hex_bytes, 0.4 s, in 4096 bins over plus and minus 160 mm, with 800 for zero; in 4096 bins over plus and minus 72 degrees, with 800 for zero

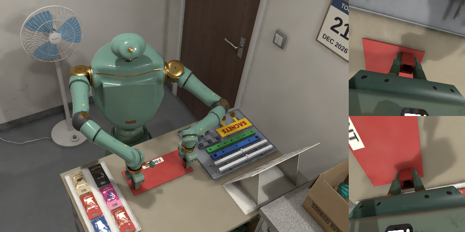R -93 1512 1042, 1 100 1, 49 0 -87, 28. L 159 1513 1185, 0 100 0, 49 0 -87, 28. Base. Camera 1543, 5 70 71, 100 -7 0

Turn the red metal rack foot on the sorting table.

8047FF82E8017F98008008037F683A7FE7FC800801800800800
